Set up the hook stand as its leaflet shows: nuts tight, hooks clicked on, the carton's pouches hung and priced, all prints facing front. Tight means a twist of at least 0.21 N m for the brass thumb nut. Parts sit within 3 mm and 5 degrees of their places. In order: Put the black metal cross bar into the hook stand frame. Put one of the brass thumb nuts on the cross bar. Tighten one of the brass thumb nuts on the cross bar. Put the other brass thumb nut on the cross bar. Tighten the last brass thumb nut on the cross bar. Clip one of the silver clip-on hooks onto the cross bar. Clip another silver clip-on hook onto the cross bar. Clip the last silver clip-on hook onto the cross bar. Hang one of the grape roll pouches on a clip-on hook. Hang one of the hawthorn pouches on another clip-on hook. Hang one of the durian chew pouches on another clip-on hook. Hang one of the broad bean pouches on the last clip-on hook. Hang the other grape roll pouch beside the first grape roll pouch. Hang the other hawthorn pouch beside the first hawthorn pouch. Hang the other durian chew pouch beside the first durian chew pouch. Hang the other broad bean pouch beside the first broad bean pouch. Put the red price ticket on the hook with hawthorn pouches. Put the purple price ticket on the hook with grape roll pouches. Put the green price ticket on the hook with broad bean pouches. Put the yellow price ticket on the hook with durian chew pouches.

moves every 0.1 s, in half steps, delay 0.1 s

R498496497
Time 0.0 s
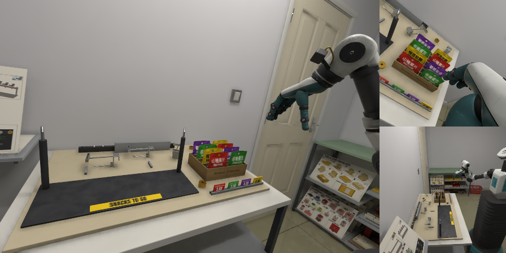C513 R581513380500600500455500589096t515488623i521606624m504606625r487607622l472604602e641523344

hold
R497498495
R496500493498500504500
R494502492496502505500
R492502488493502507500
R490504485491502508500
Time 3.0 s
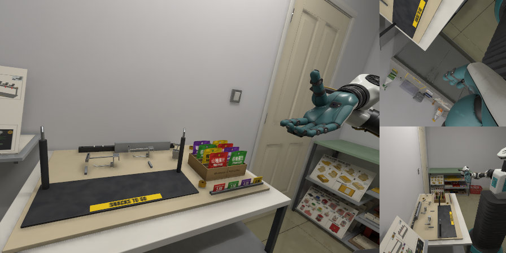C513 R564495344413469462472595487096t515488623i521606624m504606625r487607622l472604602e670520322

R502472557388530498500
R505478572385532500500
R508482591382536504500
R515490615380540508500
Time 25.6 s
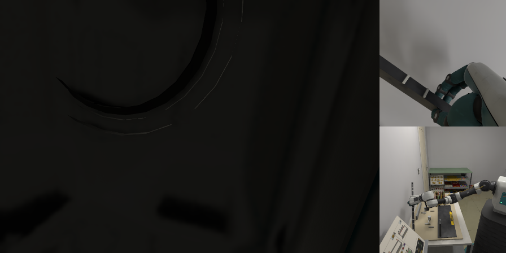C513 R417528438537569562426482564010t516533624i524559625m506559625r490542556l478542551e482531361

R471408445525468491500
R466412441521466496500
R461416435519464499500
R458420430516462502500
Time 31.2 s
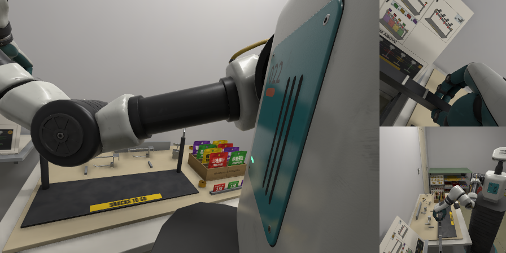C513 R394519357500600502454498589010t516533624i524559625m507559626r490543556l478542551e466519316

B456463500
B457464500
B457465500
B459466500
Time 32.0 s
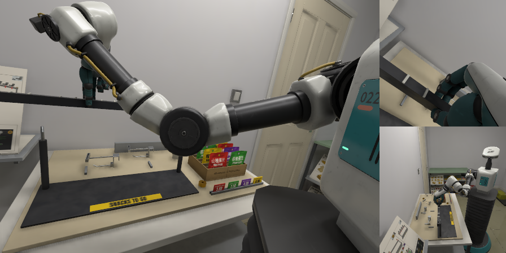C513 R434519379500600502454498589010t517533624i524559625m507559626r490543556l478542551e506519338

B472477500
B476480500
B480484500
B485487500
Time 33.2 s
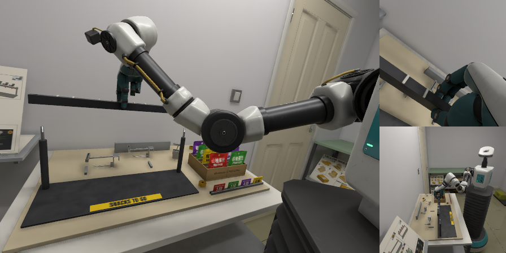C513 R452519389500600502454498589010t516533624i524559625m507559626r490543556l478542551e526519348

hold
hold
hold
R512506492
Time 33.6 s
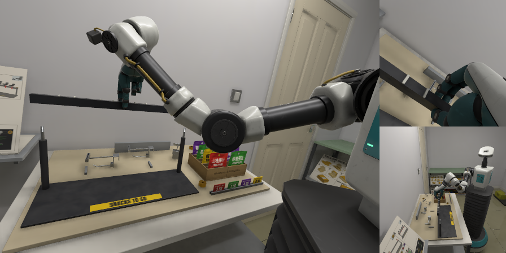C513 R453519389500600502454498589010t516533624i524559625m507559626r490543556l478542551e526519348

R521518491
R517532493
R508538497
R502540496
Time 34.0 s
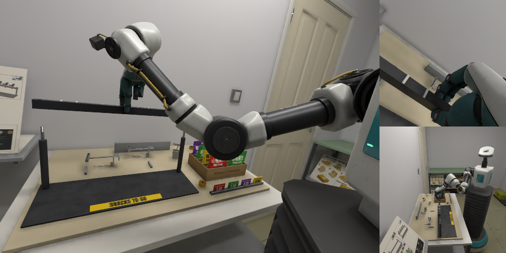C513 R455523388500600502454498589010t516533624i524559625m507559626r490543556l478542551e528523347

R502534496
R502518496
hold
R502494499498500501500
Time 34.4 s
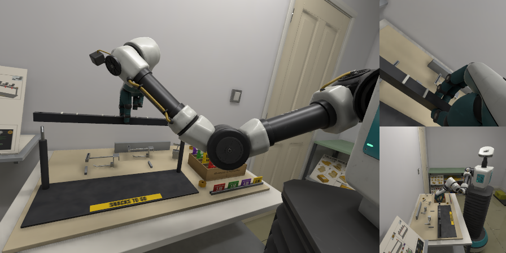C513 R455530388500600502454498589010t516533624i524559625m507559626r490543556l478542551e530528346

hold
hold
R502494496
hold
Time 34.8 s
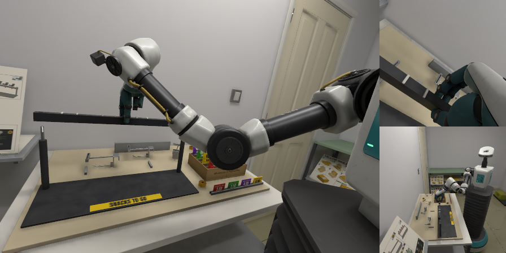C513 R455531389499600501454498589010t516533624i524559625m507559626r490543556l478542551e530528347

R502494496501498502500
R503496498499496503500
R506500498499496503500
R504504499499496503500
R503508498
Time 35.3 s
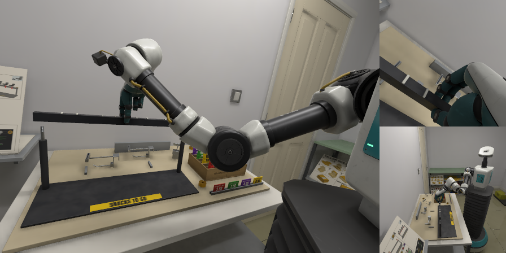C513 R456531388498600501453498588010t516533624i524559625m507559626r490543556l478542551e531529347

R502506496
hold
hold
hold
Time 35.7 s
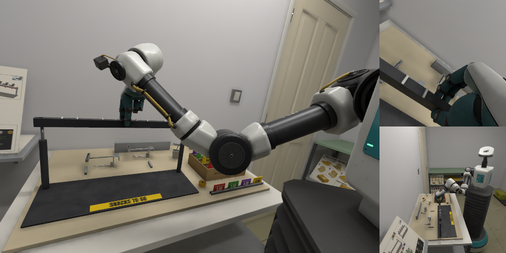C513 R456533388497600501452498587010t516533624i524559625m507559626r490543556l478542551e532531346

R502490499498500501500
R503486498498500504500
Rt501523491
R503494498498500504500
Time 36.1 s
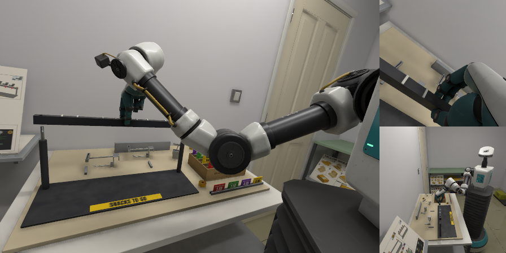C513 R456532389496600500452498588010t516533624i524559625m507559626r490543556l478542551e531531347

R503502498
R503506498
R503504498
hold
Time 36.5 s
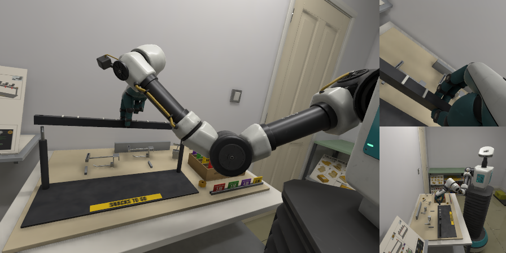C513 R456534389495600499452498588010t516533624i524559625m507559625r490543556l478542551e532532347

R501494497
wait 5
R501496497
hold
hold
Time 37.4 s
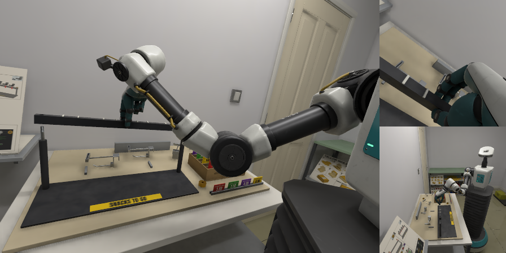C513 R456534389495600499452498588010t516533624i524559625m507559625r490543556l478542551e532532347

hold
R499498496
R499500496502500499500
R499502496502500496500
R499502496504500495500
R499500496
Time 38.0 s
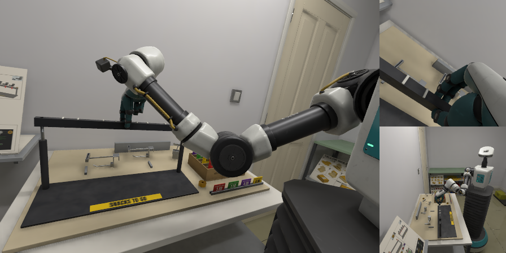C513 R456535389496600500452498588010t516533624i524559625m507559625r490543556l478542551e532532347

hold
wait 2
R502498496502500499500
R503504498
R503508498
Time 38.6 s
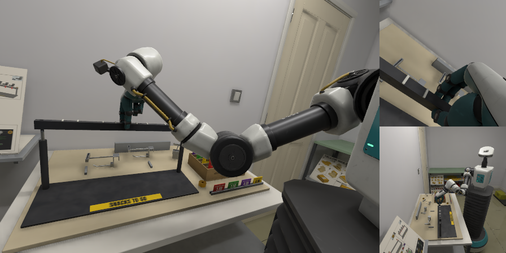C513 R456536389498600501452498588010t516533624i524559625m507559625r490543556l478542551e532532346

R503508498
R503506498
R503510498
R502496499500500500500
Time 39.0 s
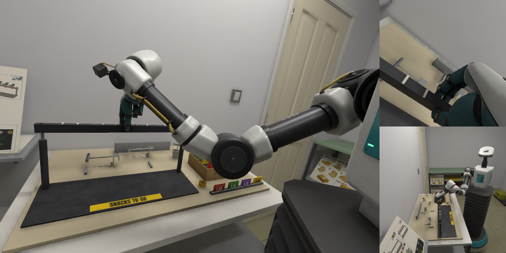C513 R456537388498600502452497588010t516534624i524559625m507559625r490543556l478542551e533533346

hold
hold
R503496498
hold
